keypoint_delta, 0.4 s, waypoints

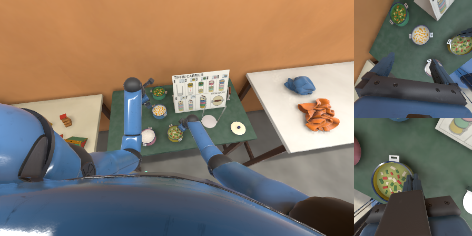R 27 911 431, -27 93 25, 68 0 73, 6. L -193 671 500, 0 93 35, 58 29 -76, 94. Base. Camera 965, 0 87 49, 100 0 0

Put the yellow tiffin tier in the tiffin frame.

R500490500504501506496501496
